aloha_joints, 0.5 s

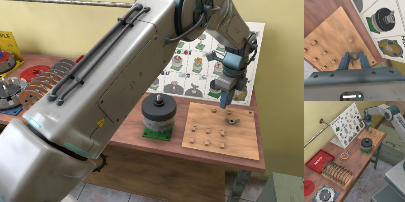R joints 4 61 -4 66 4 53 -90, 713 -72 56, 1 0 -100, 99 -16 1, 28. Torso joints 499. Camera 72 -212 578, 63 44 -64, 56 -83 -2
[0.075, 1.056, -0.066, 1.147, 0.072, 0.931, -1.564, 0.25, 0.499]

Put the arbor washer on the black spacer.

[-0.030, 0.731, -0.037, 1.579, 0.026, 0.822, -1.561, 0.17, 0.499]
